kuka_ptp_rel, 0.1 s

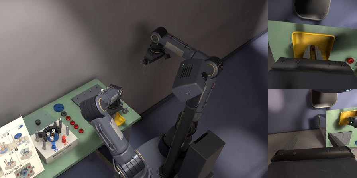R joints -27 6 -15 84 -18 95 11, 396 -243 256, 0 0 -100, 0 100 0, 110. L joints -5 35 33 109 -40 61 64, 381 41 23, -1 0 -100, -4 100 0, 14. Torso joints 432. Base. Camera -464 889 1479, 46 -54 -71, -67 -73 12

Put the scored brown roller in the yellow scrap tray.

L: PTP_REL {A1 0.00, A2 -0.10, A3 0.02, A4 0.16, A5 0.02, A6 -0.06, A7 0.06}
L: GRIP(32.4)
